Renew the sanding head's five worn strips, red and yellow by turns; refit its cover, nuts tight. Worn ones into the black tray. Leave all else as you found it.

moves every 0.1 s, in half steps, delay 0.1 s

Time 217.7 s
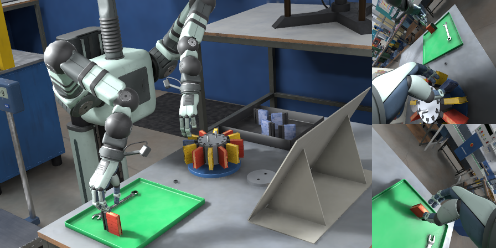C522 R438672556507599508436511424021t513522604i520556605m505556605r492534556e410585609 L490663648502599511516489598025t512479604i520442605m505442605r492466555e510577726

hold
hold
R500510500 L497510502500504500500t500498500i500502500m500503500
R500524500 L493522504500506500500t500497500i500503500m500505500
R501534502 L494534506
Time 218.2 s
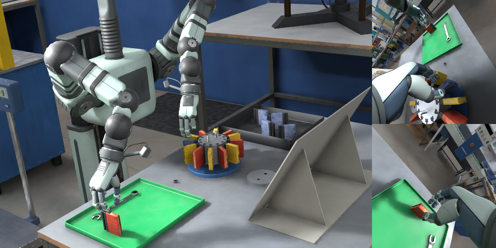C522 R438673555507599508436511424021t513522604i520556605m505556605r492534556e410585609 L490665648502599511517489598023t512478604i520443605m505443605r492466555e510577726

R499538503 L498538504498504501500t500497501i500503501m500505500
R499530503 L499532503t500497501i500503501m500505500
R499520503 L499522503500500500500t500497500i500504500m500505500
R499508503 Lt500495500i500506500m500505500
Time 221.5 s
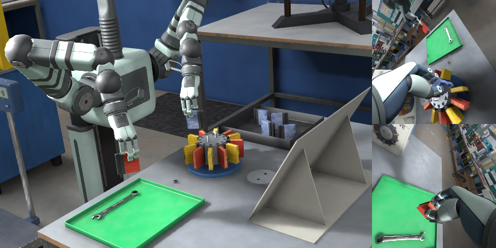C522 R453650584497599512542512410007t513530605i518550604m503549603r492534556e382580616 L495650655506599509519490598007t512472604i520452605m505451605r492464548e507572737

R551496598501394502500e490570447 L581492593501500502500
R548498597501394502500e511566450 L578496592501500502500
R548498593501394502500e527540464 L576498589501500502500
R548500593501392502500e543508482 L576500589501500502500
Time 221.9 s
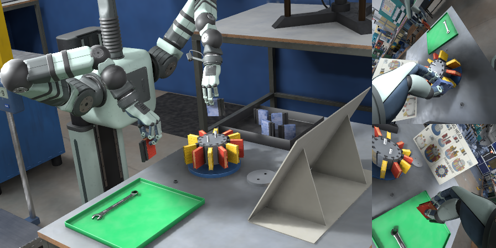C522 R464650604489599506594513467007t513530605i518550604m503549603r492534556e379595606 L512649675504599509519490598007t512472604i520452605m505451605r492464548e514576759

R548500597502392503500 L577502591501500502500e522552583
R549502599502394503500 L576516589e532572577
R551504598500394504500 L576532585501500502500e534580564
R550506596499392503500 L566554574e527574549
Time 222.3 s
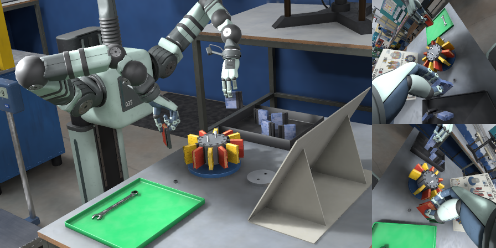C522 R474650624486599496589515544007t513530605i518550604m503549603r492534556e390593603 L528652693503600509520490598007t512472604i520452605m505451605r492464548e518587777

R547510596499392503500 L553576561
R544518595499394503500 L537596543
R541526590498400504500 L522602526
R528530558499434503500 L508580512501500502500
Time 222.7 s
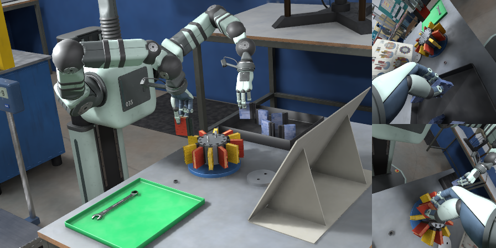C522 R485653644490598486530517594007t513530605i518550604m503549603r492534556e415585609 L539670705502599510520490598007t512472604i520452605m505451605r492464548e523602786

R510526522500474500500 L499548503
R496514500 L496524498
L493512497
hold
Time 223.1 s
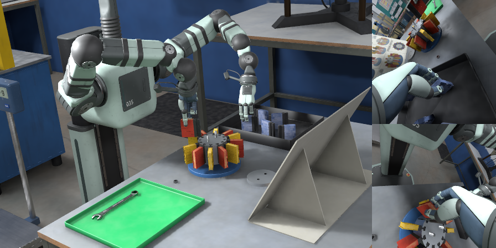C522 R488657649493598484510517598007t513530605i518550604m503549603r492534556e426584615 L540680706501599510520489597007t512472604i520452605m505451605r492464548e526606786

hold
hold
hold
L497498499
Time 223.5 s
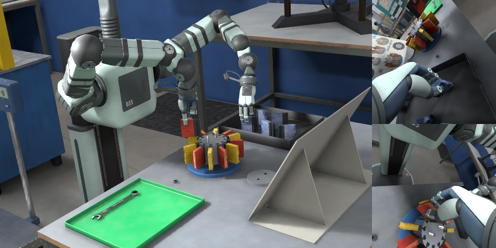C522 R488657649493598484510517598007t513530605i518550604m503549603r492534556e426584615 L540681706501599510520490598007t512472604i520452605m505451605r492464548e526607786

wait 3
R497500499 L497498499
R496500498 L496496498
hold
hold
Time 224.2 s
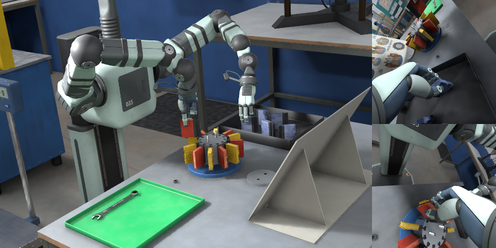C522 R488657649493598484510517598007t513530605i518550604m503549603r492534556e426584615 L540680706502599510520490598007t512472604i520452605m505451605r492464548e526607786

L497498499
hold
R496502498 Lt501492498i499504499m500504499
R497504495502498503500 Lt500499500i500501500m500501500
R498506494 Lt500501500i500499500m500499500
R498504497499500503500
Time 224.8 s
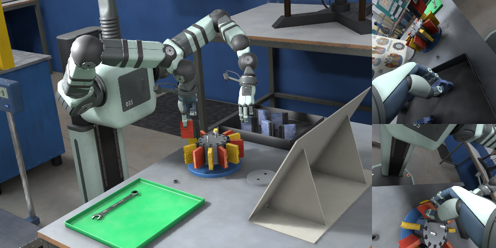C522 R488658648492598484509516598007t513530605i518550604m503549603r492534556e427585615 L540680706502599510520490598009t512473605i520451606m505450606r492464548e526607786

R497500499 Lt500500499i500499499m500499499
Lt500501500i500499500
L497494499t500504500i500496500m500496500
L497482499t500508500i500491500m500492500r500501503
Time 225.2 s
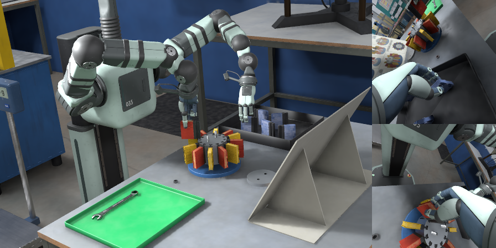C522 R488658648491598484509517598007t513530605i518550604m503549603r492534556e427585615 L540680706502599510520490598012t512474604i520450606m505449605r492464548e526607786

L497462499t500506500r500502505
L496436500t500503500r500502505
L496416500r500501505
L496406500e484472501
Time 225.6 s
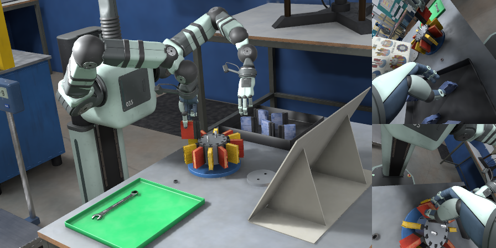C522 R488658648491598484509517598007t513530605i518550604m503549603r492534556e427585615 L540670706502599510520490598026t512480605i520442605m505441605r492466553e524604786

L497412499e491480496
L497432499e497490495
L497460499e501496494
L497482499
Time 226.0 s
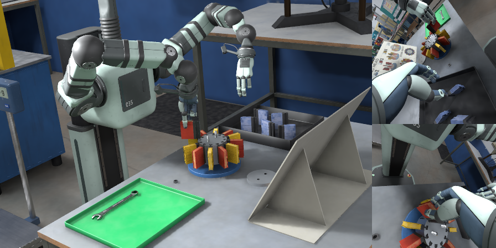C522 R488658648491598484509517598007t513530605i518550604m503549603r492534556e427585615 L539654705502599510520490598027t512480605i520441605m505441605r492466555e521600787

hold
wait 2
R498502501
R498504501
R498504501
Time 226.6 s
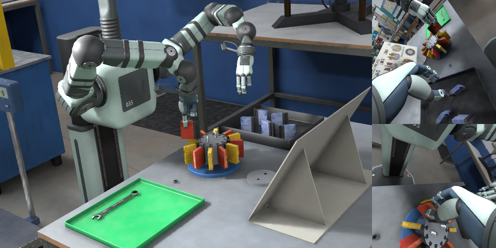C522 R488658648491598484509517598007t513530605i518550604m503549603r492534556e428585615 L540653706502599510520490597027t512480605i520441605m505441605r492466555e521600786

R497504499
hold
hold
R497500499
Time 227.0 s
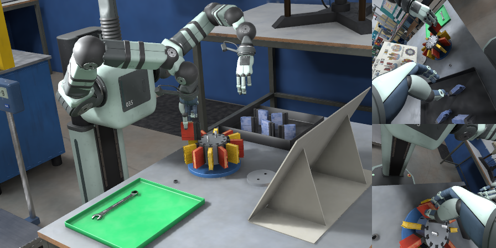C522 R488659648491598484509517598007t513530605i518550604m503549603r492534556e428585615 L540653705502599510520490597027t512480605i520441605m505441605r492466555e521600786

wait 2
R497500502
R497502502
R497502499
R499502498
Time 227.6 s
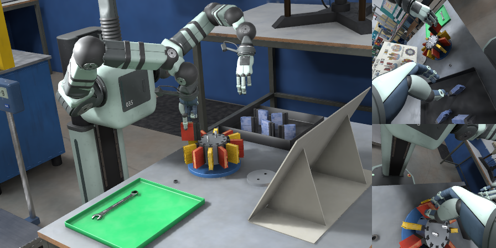C522 R488660648491598484509517598007t513530605i518550604m503549603r492534556e428585615 L540653706502599510520490597027t512480605i520441605m505441605r492466555e521600786

R499502498
R497502499
hold
hold
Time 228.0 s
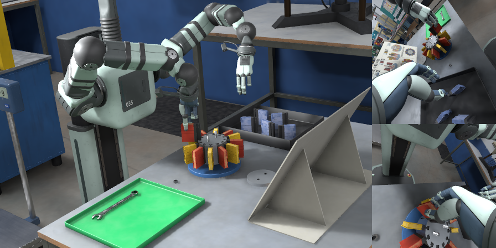C522 R488661648491598484509517598007t513530605i518550604m503549603r492534556e428586615 L540653705502599510520490597027t512480605i520441605m505441605r492466555e521600786

hold
R498502501
R498506501
R496514500
R496520500
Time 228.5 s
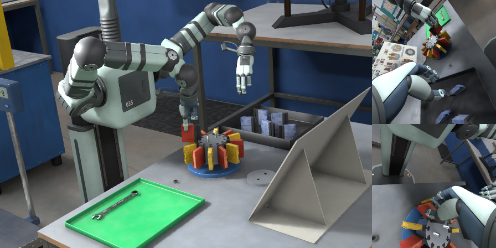C522 R488662648491598484509517598007t513530605i518550604m503549603r492534556e429586615 L540653706502599510520490597027t512480605i520441605m505441605r492466555e521600786

R497526499
R497530499
R496534500501502497500
R496536500
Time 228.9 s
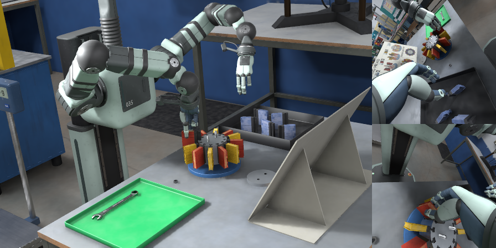C522 R488668648491598484509517598007t513530605i518550604m503549603r492534556e430588613 L540653705502599510520490597027t512480605i520441605m505441605r492466555e521600786

R497532499499500498500
R497524499
R496516500
R497510499
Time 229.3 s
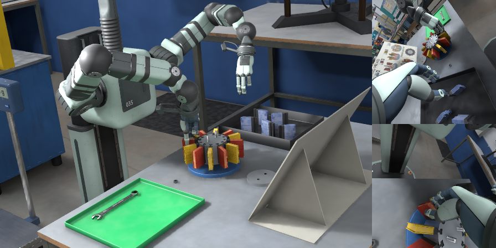C522 R488674648492598484510517598007t513529605i518550604m503548602r492534556e432591612 L540653705502599510520490597027t512480605i520441605m505441605r492466555e521600786

Rm500497499
hold
hold
R498506501m500497498
hold
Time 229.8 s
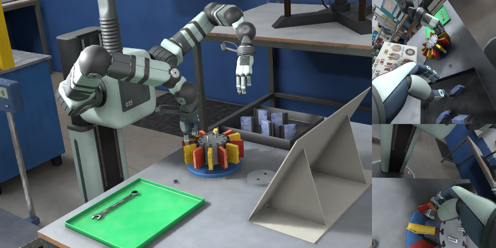C522 R487674648493598484510516598007t513529605i518550604m504549603r492534556e431591612 L539653705502599510520490597027t512480605i520441605m505441605r492466555e521600786

R498508501m500498499
R499510503
R499508503
hold
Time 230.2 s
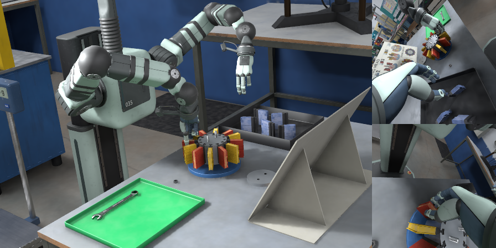C522 R487675648493599485510516598007t512529605i518550604m504548603r492534556e431592611 L539653705502599510520490597027t512480605i520441605m505441605r492466555e521600786

hold
Rt500506498i500497499m500499499
Rt499500500i500499500m499500500
Rt500499500i500501500m500501500
R499504503
R499490503i500502500m500503500
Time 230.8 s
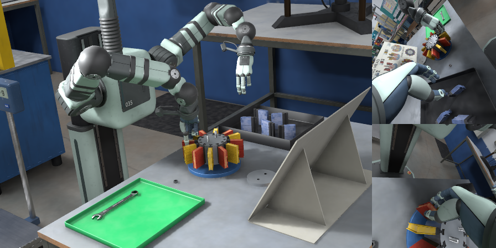C522 R487675648493599485510516598010t512526605i518550604m504548603r492534556e431592611 L539653705502599510520490597027t512480605i520441605m505441605r492466555e521600786

R498468501498502501500t500500499i500502500
R499432498498508501500t500498499i500504500m499505500
R500406488500522500500t500497500i500503500
R506408468502552496500t500496500m500503501e444488483
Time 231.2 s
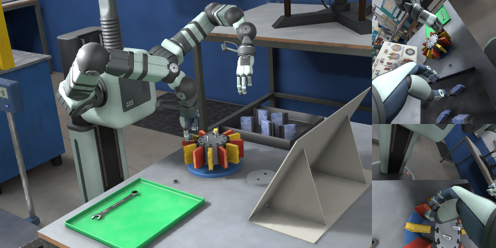C522 R488668648492598485512516598013t512526604i518552604m504551603r492534556e429588613 L540653706501599510520490597027t512480605i520441605m505441605r492466555e521600787

R513428449506584494500i501502501m501502502
R517456437507600493500i502501501m502502502
R518476436506602491500
R519490440505602492500i501500500
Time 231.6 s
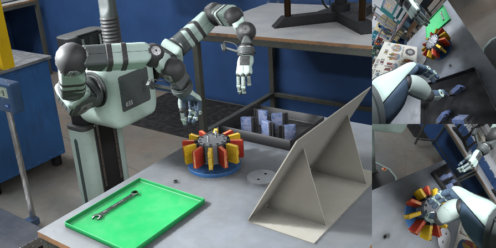C522 R491653639489599493562512577020t512522604i519555605m504555605r492534556e415588608 L539653705502599510520490597027t512480605i520441605m505441605r492466555e521599786

R517494442504604491500i500501500
R517498442501604490500m500501500
R519502440498604489500e507490507
R519506440496604490500e532482517
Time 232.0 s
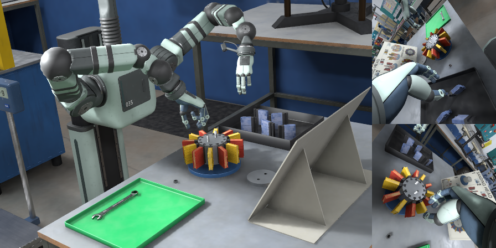C522 R495651626494600502599506512021t512522604i520556605m505556605r492534556e407589606 L539653705502599510520490597027t512480605i520441605m505441605r492466555e521600786

R518512446496600493500e554476529
R514520458497578495500
R509524473496552498500
R503518486497526499500
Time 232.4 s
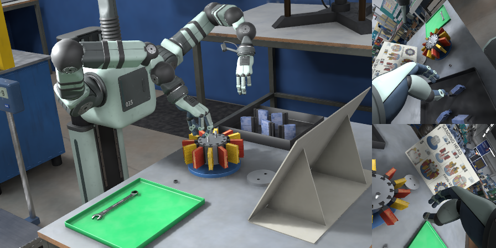C522 R499654614500600501584500445021t512522604i520556605m505556605r492534556e415585610 L540653706501599510520490597027t512480605i520441605m505441605r492466555e522599786

hold
hold
hold
R497498499500500500500
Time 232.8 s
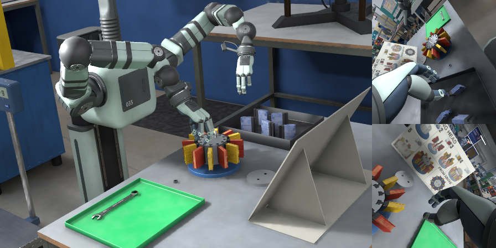C522 R500656612501600500577499436021t512522604i520556605m505556605r492534556e419584612 L540653705502599510520490597027t512480605i520441605m505441605r492466555e521599786

Rt500497501i500505502m500497498 L498500501
Rt500487502i498516503m499486488
Rt500476501i497522501m499481474
Rt501473498i495525497m500485464
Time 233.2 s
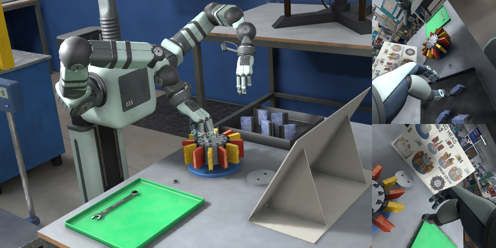C522 R500656612501600500577499436030t512514606i519568608m504546597r492534556e419584612 L540653706502599510520490597027t512480605i520441605m505441605r492466555e521600787

R498500501t501480497i495518496m501495472
Rm501500486
Ri498503499m501500495
Rm500500498
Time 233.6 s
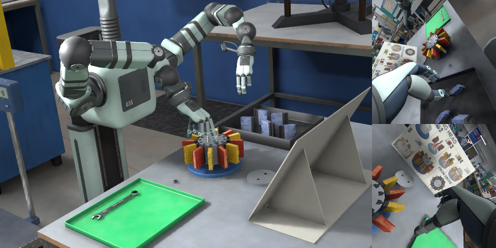C522 R500656612501600500577499436060t513490603i513589604m505537563r492534556e419584612 L540653706502599510520490597027t512480605i520441605m505441605r492466555e521600787

hold
Lt500503501i499496501m500503498
Lt500512502i497486502m499514489
Lt501522500i497477500m499522473
Lt501525498i496476498m500516468
Lt500519497i495484497m501507475
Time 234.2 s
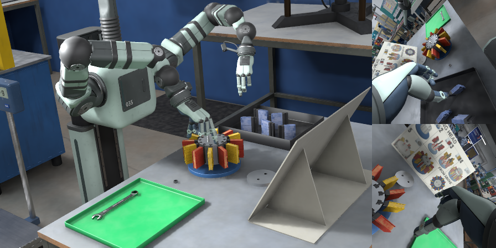C522 R500656612501600500577499436060t513490603i513589604m505537562r492534556e419584612 L540653706502599510520490597038t512492606i518427607m504456592r492466555e521600787

Lt500510498m501501484
hold
hold
R505500497501500497500t500501500i500498500 L502500477499490503500t500498501i499502501
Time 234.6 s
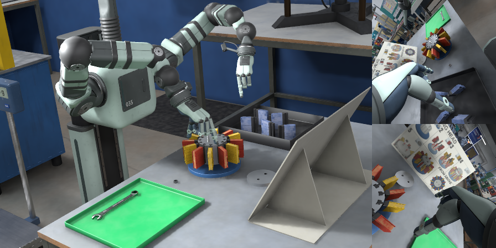C522 R500656612501600500577499436060t513490603i513589604m505537562r492534556e419584612 L540653706502599510520490597060t513510603i513412604m505463564r492466555e521600787

R515500493504500495500t500504501i500495501 L508502452499480506500t500495501i500505501m500500499
R532502487512500492500t500508501i500493501 L514504422498470511500t500492501i500508501
R546504483516502488500t500510501i500491501 L518506398497460514500t500490501i500510500
R558504479516502485500t500511500i500490500 L519508386495454515500t500491501i500510500
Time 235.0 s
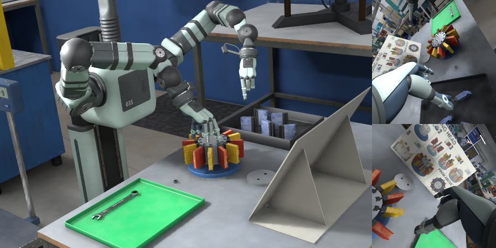C522 R504656611504600504577499436054t513494604i513584605m505537562r492534556e420586611 L541653696496599509507491599053t513506604i513418606m505463562r492466555e524597779

R563504479518500484500t500511500i500490500 L519508386493454514500t500494500i500510500
R564506481518500484500t500511500i500490500 L519508388490454514500t500496499i500510500
R562512482518500484500t500511500i500489500 L519508388488454515500t500497498i500511500
R554526484516500485500t500511500i500489500 L519508388487454513500t500494499i500511500e518516410
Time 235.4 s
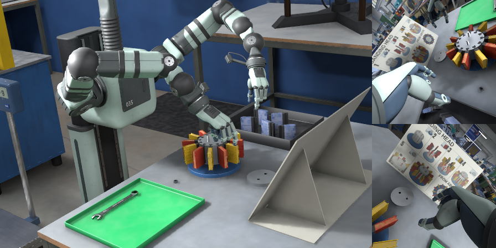C522 R518658607515597517576500435033t513508605i513571605m505537562r492534556e425592608 L546656672482598502474493596036t513496605i513431606m505463562r492466555e529594760

R545544485513500487500t500509500i500495500 L520512387488454510500t500491500i500505500e515522408
R533556488509500492500t500503500i500496500 L520522390488454510500t500490500i500504500
R522564493507500493500t500502500i500496500 L518532394485456510500t500489500
R512568497t500502500i500497500 L515550405487460509500t500495499i501508498
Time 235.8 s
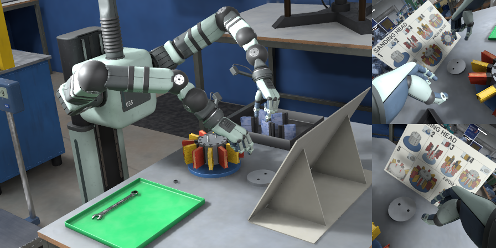C522 R529667604523594526576500435018t513518605i513562605m505537562r492534556e431601605 L550659647475596487444497583023t513487605i513440606m505463562r492466555e531597740

R505566497t500512497i501489497m500500498r500500498 L513568420487466506500t500501500i500501500
R502546499t499502500i499499500m501500500r499500500e512536492 L509582447492476503500t499499500
R499524503t500508498i500493499m500500499r500500499 L506582472496486500500t500497500i500501500
R498510504t500495501i499504501m500500501r500500501 L502558492497494499500t501486497i501512496m500500498r500499498
